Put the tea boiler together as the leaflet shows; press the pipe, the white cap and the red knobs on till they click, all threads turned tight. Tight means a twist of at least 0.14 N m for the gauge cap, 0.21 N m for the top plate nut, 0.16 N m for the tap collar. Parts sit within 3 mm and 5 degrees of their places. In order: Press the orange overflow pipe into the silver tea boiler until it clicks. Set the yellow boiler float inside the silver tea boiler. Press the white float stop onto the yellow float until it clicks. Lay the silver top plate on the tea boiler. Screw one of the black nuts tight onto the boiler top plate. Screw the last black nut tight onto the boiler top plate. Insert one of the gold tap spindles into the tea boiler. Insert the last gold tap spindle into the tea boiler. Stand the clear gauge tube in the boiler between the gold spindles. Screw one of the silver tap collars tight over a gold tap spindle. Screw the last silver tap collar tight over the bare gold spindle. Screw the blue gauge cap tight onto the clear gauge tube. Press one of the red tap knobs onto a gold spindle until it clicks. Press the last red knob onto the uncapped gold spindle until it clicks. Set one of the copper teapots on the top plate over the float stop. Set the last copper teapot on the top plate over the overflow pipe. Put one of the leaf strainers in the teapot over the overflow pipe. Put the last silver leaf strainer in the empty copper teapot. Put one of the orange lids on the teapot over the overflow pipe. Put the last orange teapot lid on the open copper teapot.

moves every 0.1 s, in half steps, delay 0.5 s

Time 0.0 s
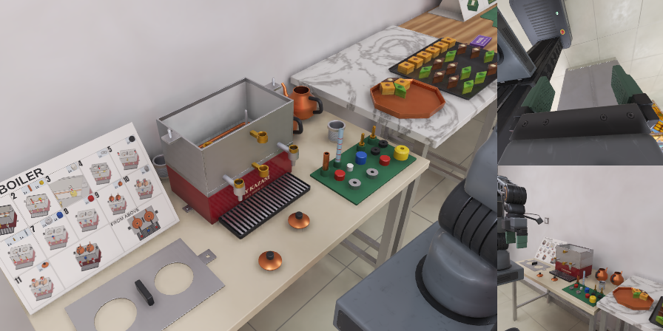C539 R665614411500600501579500561094e594549367

hold
B505500499
B517500495
B532500490
B545499486
B552499484
B553499486
B548499488
B537500490
B522500494
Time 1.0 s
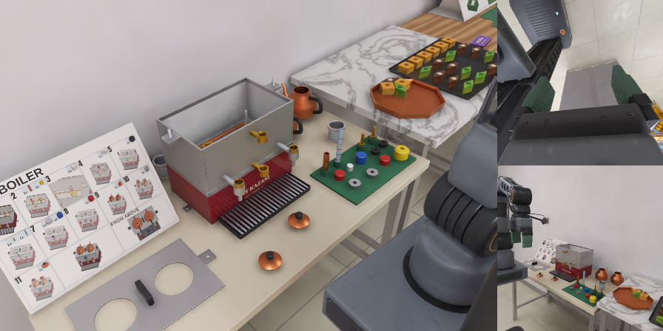C539 R661614417500600501581500559094e590549373

hold
hold
hold
hold
R490500506500496500460
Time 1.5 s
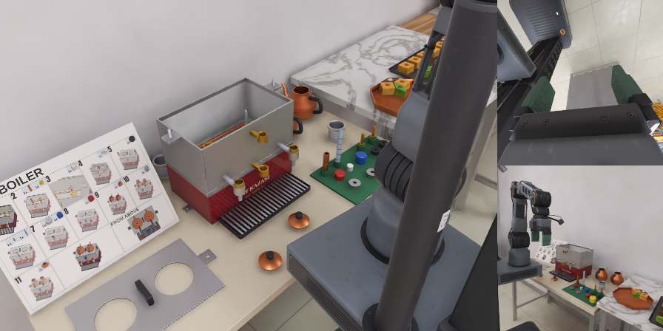C539 R649614435500600500583500555094e576549394

R480504512500492500460
R459520526500486500460
R439540540500478500500
R420552551500472500460
R412558558500468500460
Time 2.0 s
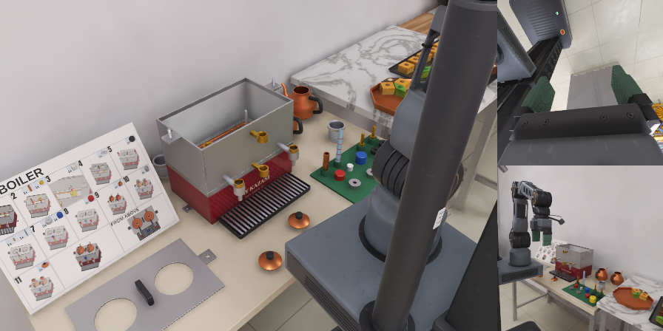C539 R649614435500600501583500555094e575549396

R409560559500466500466
R409560559502466501500
R406562560502466501500
R406562560500466500500
R408560561500468500500
